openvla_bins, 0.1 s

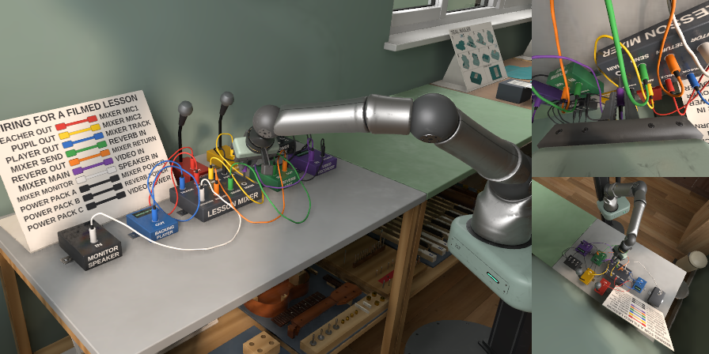R -54 -33 1416, -28 43 86, -92 14 -37, 13. Base. Camera 687, 3 -90 -43

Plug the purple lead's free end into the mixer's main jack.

128 130 129 128 128 128 1 128 128 128
